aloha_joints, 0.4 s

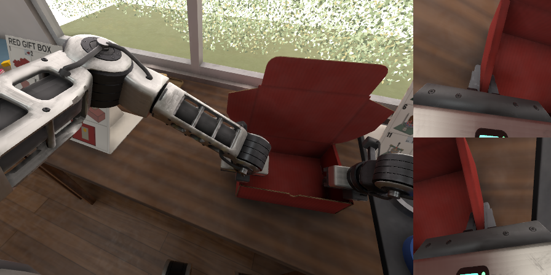R joints 85 69 -122 119 -136 50 -107, 404 -301 23, 39 -1 -92, -3 -100 0, 9. L joints 86 1 -119 95 -122 66 -73, 412 -46 23, 38 -1 -92, -2 -100 0, 9. Torso joints 372. Base. Head 8 50. Camera 116 11 502, 64 9 -76, 15 -99 0
[1.494, 0.018, -2.073, 1.667, -2.138, 1.157, -1.273, 0.09, 1.490, 1.200, -2.124, 2.080, -2.380, 0.879, -1.872, 0.09, 0.372, 0.000, 0.000, 0.000, 0.146, 0.864]

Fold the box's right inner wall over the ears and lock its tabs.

[1.493, 0.015, -2.073, 1.670, -2.152, 1.155, -1.263, 0.08, 1.473, 1.207, -2.109, 2.079, -2.393, 0.876, -1.872, 0.07, 0.372, 0.000, 0.000, 0.000, 0.146, 0.864]
